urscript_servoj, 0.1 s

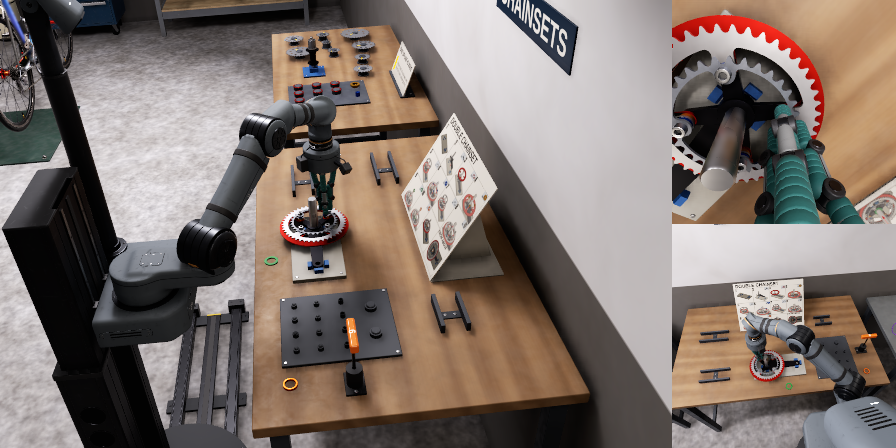R joints 1 -55 48 60 -24 85 -146, 492 380 65, 0 1 -100, 8 100 1, 12. Torso joints 718. Base. Camera 455 -1169 1070, 3 82 -57, 100 -8 -5
servoj([0.0187, -0.9642, 0.8422, 1.0502, -0.4232, 1.4759, -2.5441])
rq_move(231)
set_torso([0.718])
set_base([0.000, 0.000, 0.0000])

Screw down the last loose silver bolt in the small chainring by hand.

servoj([0.0360, -0.9822, 0.8573, 1.0202, -0.4320, 1.4996, -2.0922])
rq_move(237)
set_base([0.000, 0.000, 0.0001])
